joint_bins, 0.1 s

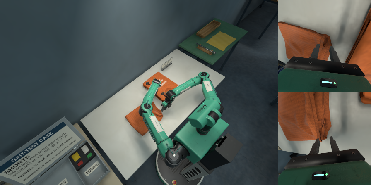R joints 76 49 -90 126 -100 66 79, 441 -106 885, 0 36 -93, -4 -93 -36, 35. L joints 90 -15 -108 51 -89 95 63, 635 -110 886, 1 37 -93, -4 -93 -37, 35. Torso joints 616. Base. Camera 47 514 2240, 44 -36 -82, -67 -74 -4

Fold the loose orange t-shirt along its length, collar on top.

134 122 128 128 130 139 134 82 131 137 134 140 130 121 130 82 128 128 128 128
